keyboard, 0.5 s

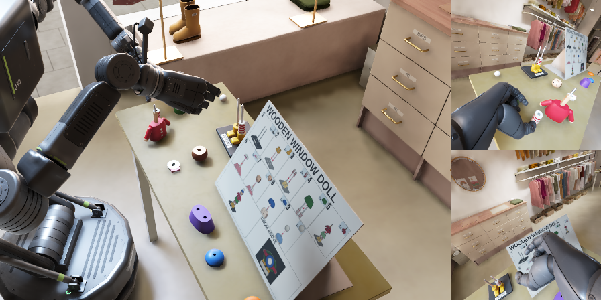R -42 606 820, 31 65 69, 91 0 -41, 24, tips 15 20 124, 15 74 125, 6 43 74, -10 40 66, -21 39 60. L -220 918 1197, 4 64 -77, -100 0 -5, 22, tips 15 -21 125, 15 -73 126, 6 -43 74, -10 -40 66, -21 -39 59. Base. Camera 982, 1 70 72, 100 -1 0

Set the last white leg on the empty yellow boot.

L> d2 f21 s26 e1 x6 thumb 0 -4 -1 index 0 4 0 middle 0 0 1 ring 0 0 1
